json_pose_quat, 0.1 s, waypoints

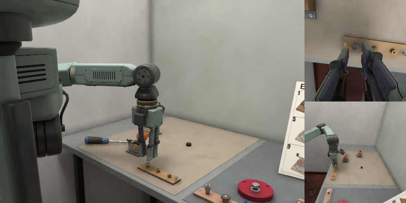R 572 -63 62, 0 0 -100, -7 -100 0, 24. Camera -93 -492 409, 83 51 -22, 52 -85 0
{"arm": {"position": [0.572, -0.063, 0.062], "rotation": [0.000, -0.999, 0.034, -0.001], "gripper": 0.024}}

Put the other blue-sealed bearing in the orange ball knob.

{"arm": {"position": [0.573, -0.064, 0.051], "rotation": [-0.001, -0.999, 0.033, -0.004]}}
